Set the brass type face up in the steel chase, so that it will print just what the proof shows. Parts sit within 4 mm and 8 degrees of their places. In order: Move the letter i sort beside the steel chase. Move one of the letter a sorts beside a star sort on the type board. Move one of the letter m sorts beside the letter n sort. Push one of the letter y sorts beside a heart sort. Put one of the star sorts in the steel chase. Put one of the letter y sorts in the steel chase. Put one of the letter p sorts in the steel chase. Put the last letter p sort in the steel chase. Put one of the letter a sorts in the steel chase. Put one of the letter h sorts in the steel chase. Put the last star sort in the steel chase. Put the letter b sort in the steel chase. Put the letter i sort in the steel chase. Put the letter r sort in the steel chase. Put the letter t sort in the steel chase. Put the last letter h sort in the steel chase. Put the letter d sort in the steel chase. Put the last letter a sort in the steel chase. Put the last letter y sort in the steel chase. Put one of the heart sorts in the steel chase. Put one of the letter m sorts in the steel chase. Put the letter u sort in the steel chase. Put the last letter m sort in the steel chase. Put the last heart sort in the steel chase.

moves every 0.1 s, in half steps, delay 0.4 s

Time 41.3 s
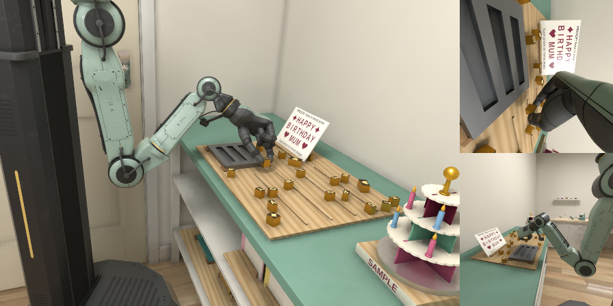C523 R527602485538568437581509558008t520537649i521574650m508554576r487551568e422614483

hold
hold
R502506501501500498500
R504512502502500496500
R502512501
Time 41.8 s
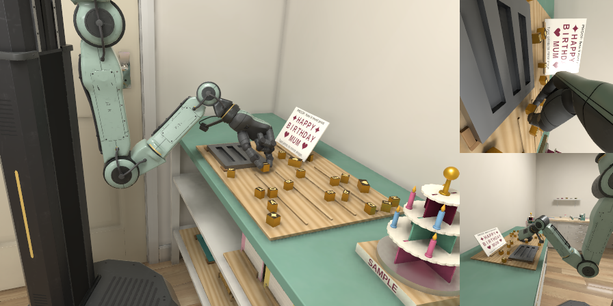C523 R527604485537567436581510558008t520537649i521574650m508554576r487551568e420615483

R500508500501500498500
hold
R500502500t502507498i501494498
Rt500502499i500498499
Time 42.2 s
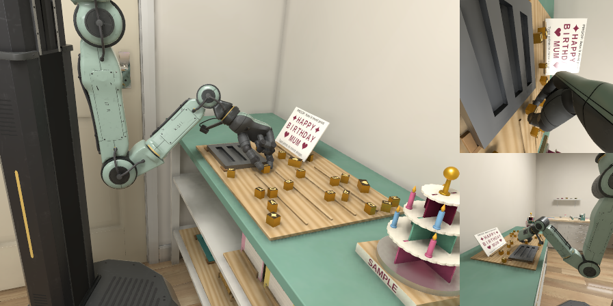C523 R527606486538567437581508558008t520537649i521574650m508554576r487551568e418615482

R500502500t500499500i500501500
hold
R500502500t501499500i500501500
Ri500501500
Rt501497500i500503500
Rt500497500
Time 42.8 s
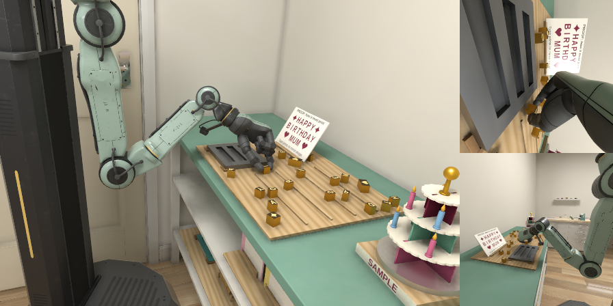C523 R527607486539567437581507558009t519536648i521575650m508554576r487551568e418615482

Rm500500502r500499502
Ri499502500m500499507r500499506
Rr500497508
Rr500498508
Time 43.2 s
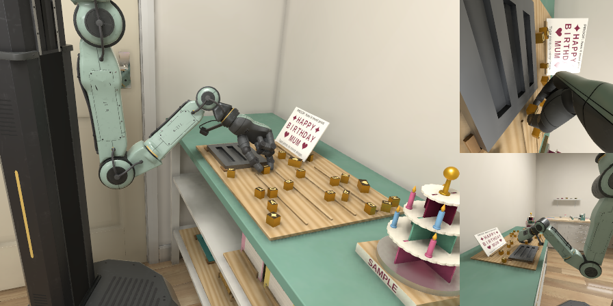C523 R527607486539567437581507558012t520534648i521578650m508554576r487551568e417615482

R501498498m500500503r500499506
Rm500500503
Rr500500502
Rm500500503
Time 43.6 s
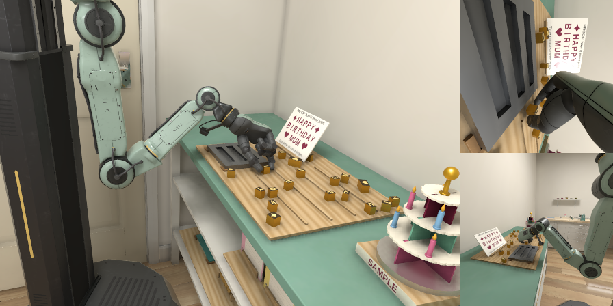C523 R527607486539567437581507558015t520532648i520580650m508553582r487549576e417615482

hold
R499498502t500501500i500499500m499500504
R495494506
R492486512t500504499i501496499m500500502
R488474521500502500500t499500500i500499500m500500501
R487464525499506502500
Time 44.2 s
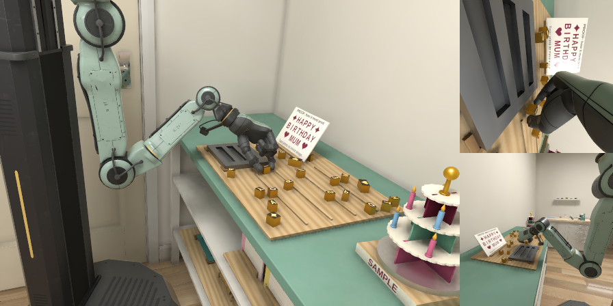C523 R527607485539567437581507558015t520532648i520580650m508552586r487548579e418615482

R500454509495520502500t500502500i500498500
R515452487493536501500t501507499i501493499m500500497r500500497
R521460477492538503500t500502500i500498500m500500501r500500501
R520470474494532504500i500499500m500500501r500500501
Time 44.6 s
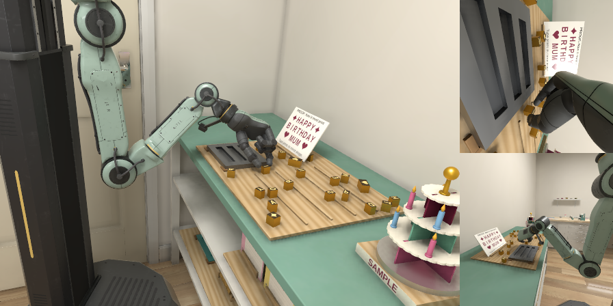C523 R525602489538567436582507557012t520534648i521579650m508552589r487548579e421614484

R513478480497522503500t500503499i500497499m500501500r500500499
R507486490497512501500t500499500i500501500m500501500r500500501
R504494495498506499500t500502500i500497500m500500499r500500499
Rt500505499i500495499m500500497r500501497
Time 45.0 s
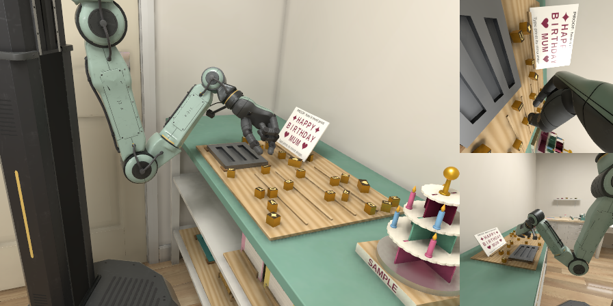C523 R527593486521564426593511536007t520538648i521575650m508552588r487548579e437612491

Rt501507498i501492498m500500496r500500496
Rt500497501i500504501m500500502r500500502
Ri499507502m500500503 B500500501
B500500505
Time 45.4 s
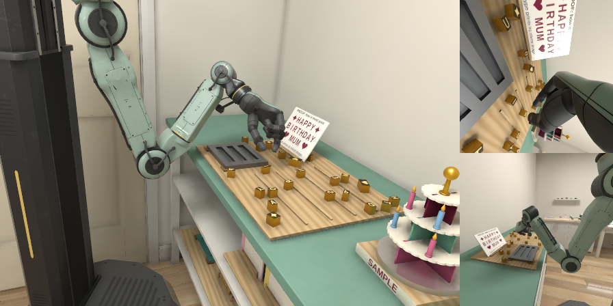C523 R529590483514563424595512527006t520538648i521574650m508553588r487548579e441610493

Rm500500501 B500500513
B500500522
B500500530
R499500502 B500500538
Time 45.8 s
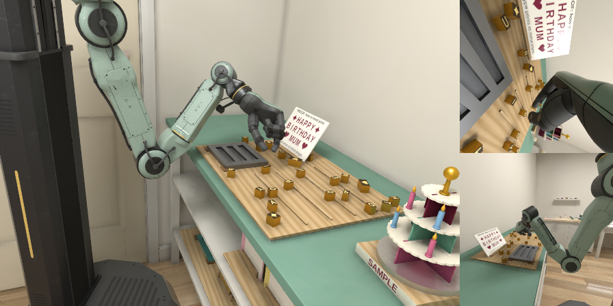C523 R529590484514563424595512527007t520538648i521575650m508553589r487549579e440610493

B500500545
B500500551
B500500556
R499500502 B500500560
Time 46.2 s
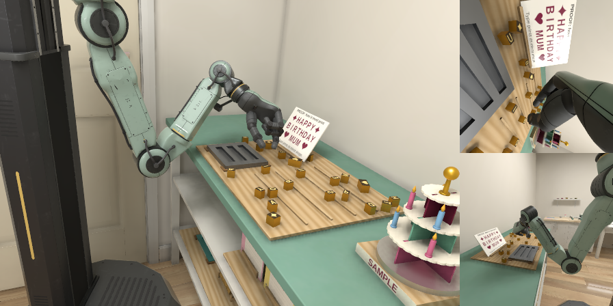C523 R528590494520563425593512535009t520536649i521576650m508552589r487549580e439611497

B500500563
B500500564
B500500564
B500500563
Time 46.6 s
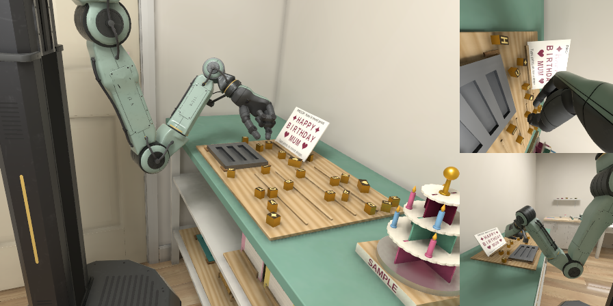C523 R525590513530563429587512547009t520536649i521576650m508552589r487549580e437611503

B500500562
B500500559
B500500554
B500500548
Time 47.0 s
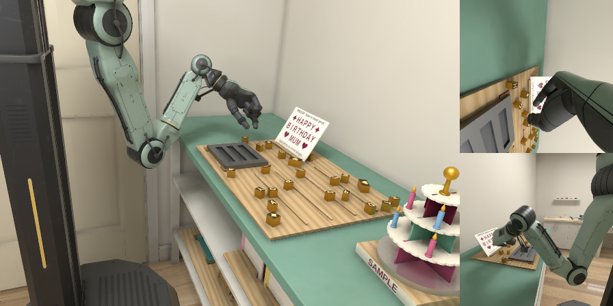C523 R516590538543563436576512563009t520536649i521576650m508552589r487549580e432610511

B500500541
B500500534
R503500499 B500500526
B500500517
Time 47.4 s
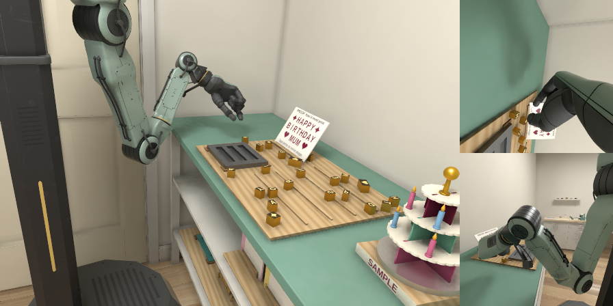C523 R503590561555563446562512577009t520536649i521576650m508552589r487549580e425610518

R502500496 B500500508
R501500498
hold
hold
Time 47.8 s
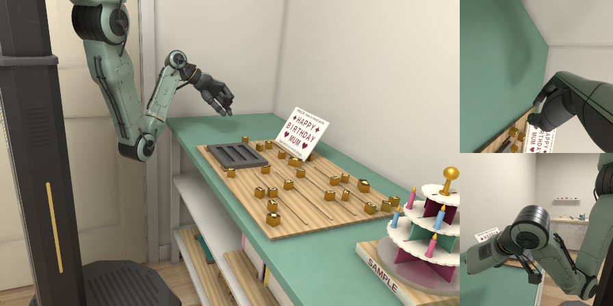C523 R495590572560563451554512583009t520536649i521576650m508552589r487549580e422610521

R506500505498506499500i500499500
R514500508497514497500
R524500515495524496500
R535502520492534494500
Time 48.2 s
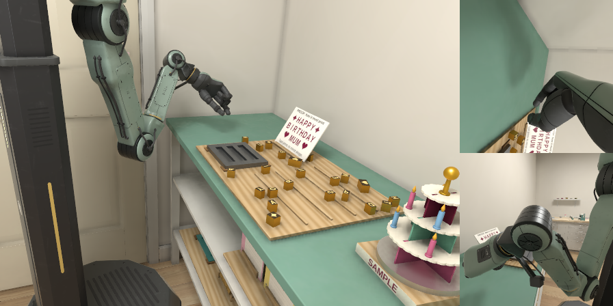C523 R494590572561563452554512584009t520536649i521576650m508552589r487549580e422611521

R547502523490540493500
R556502523490542493500
R561502521488542492500
R563504515489536491500
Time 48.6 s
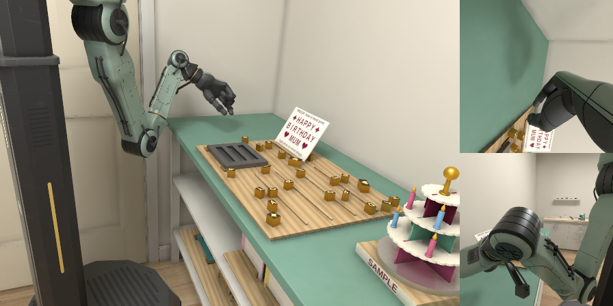C523 R499590574553559439568513572009t520536649i521575650m508552589r487549580e425607529

R567506512491530491500
R574510507491528491500
R588514500492524490500
R599516490492520488500
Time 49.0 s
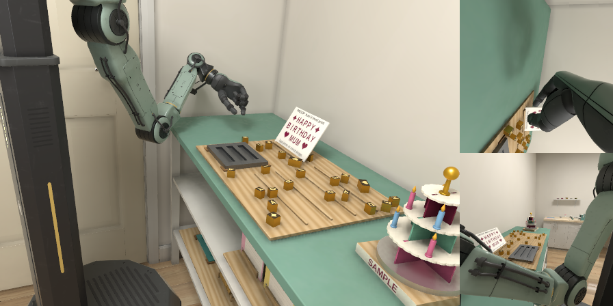C523 R511591578533550420588514546009t520536649i521575650m508552589r487549580e434599543

R605518477494516489500
R602520467495512491500
R599520455497514497500
R594518446500518500500
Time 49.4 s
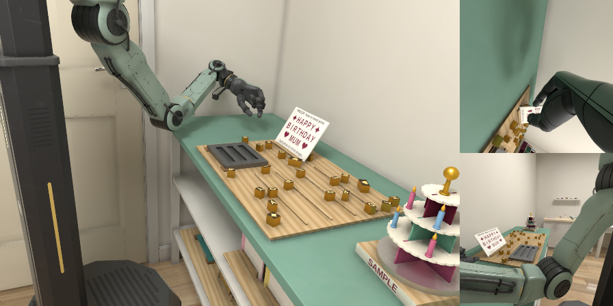C523 R529593578520542411596509526009t520536649i521575650m508552589r487549580e446589551

R581516442500522504500
R566516442501522507500
R547514449503518508500
R531512459504514506500
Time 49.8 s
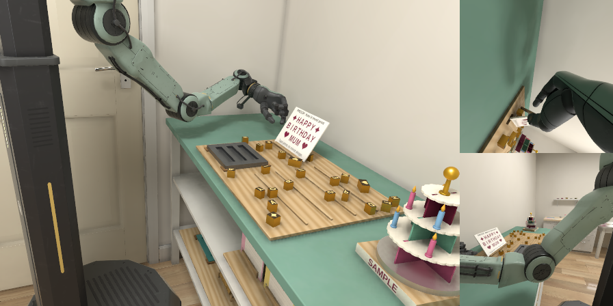C523 R548596570510538408599507514009t520536649i521575650m508552589r487549580e456583552

R517508472503508503500
R507506485502504501500
R502504495
hold
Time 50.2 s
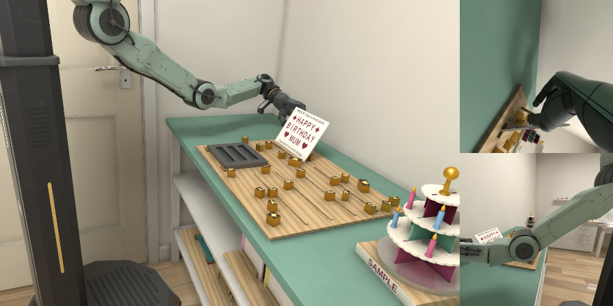C523 R561600558492539408599512497009t520536649i521575650m508552589r487549580e473569552

R500500500
hold
hold
R497506492497502501500
R493514486495504502500
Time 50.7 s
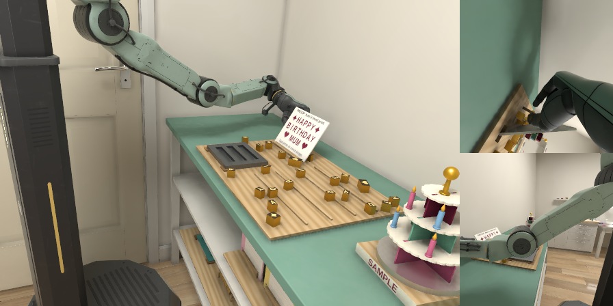C523 R562601556490539409599513495009t520536649i521575650m508552589r487549580e474568551

R491520481495506502500
R490522478495508502500
R491520476494508504500
R494516475495506502500
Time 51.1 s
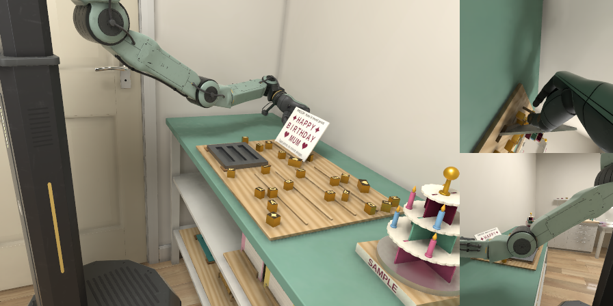C523 R562602554489538408599513494009t520536649i521575650m508552589r487549580e474568551

R495510476
R499508478
R501504483
R501502487
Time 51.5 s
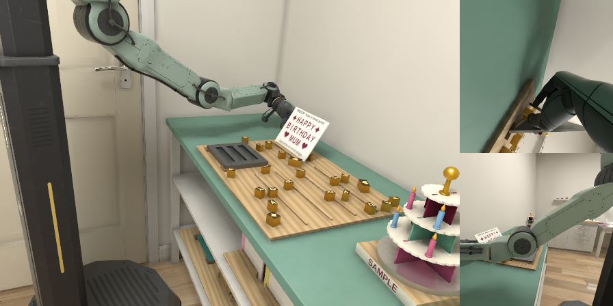C523 R560606550483534407598515488009t520536649i521575650m508552589r487549580e474569549

R500502491
R499502493t499500500
R500500496
hold
